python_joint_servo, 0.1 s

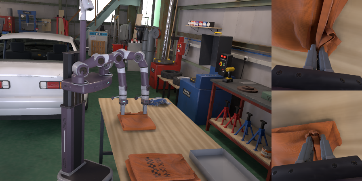R joints -59 65 7 97 -35 16 55, 288 116 867, 11 -13 -99, -60 78 -17, 22. L joints 12 55 25 91 66 10 -39, 447 235 869, 11 -14 -98, -61 77 -18, 9. Torso joints 842. Base. Camera 1200 -1735 1654, -38 88 -27, 91 41 7
right.servo_j([-1.025, 1.138, 0.121, 1.699, -0.603, 0.286, 0.956])
right.gripper.move(0.022)
left.servo_j([0.209, 0.958, 0.432, 1.595, 1.146, 0.179, -0.675])
left.gripper.move(0.009)
torso.move(0.842)
base.move(0.000, 0.000, 0.000)

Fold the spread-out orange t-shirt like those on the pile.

right.servo_j([-1.036, 1.155, 0.121, 1.684, -0.597, 0.287, 0.959])
right.gripper.move(0.032)
left.servo_j([0.222, 0.949, 0.485, 1.557, 1.178, 0.180, -0.720])
left.gripper.move(0.034)
